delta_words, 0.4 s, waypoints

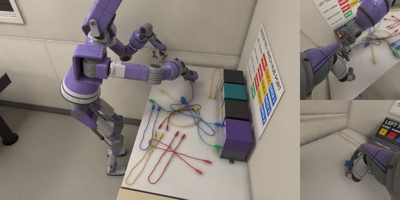R 256 1013 1251, -1 95 33, 100 -1 6, 5, tips 19 33 107, 18 60 108, 7 45 62, -10 43 55. L 44 871 1311, -1 98 -17, -91 6 40, 14, tips 17 -26 107, 17 -68 108, 6 -43 74, -10 -40 66. Base. Camera 1041, -2 69 72, 100 3 0

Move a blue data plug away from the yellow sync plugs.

R right 1 down 2 near 1 tipaway 0 close 5t500510494i502489493m500500499r500501500 L right 0 close 1t500500499m500500499r499500500 B500500500
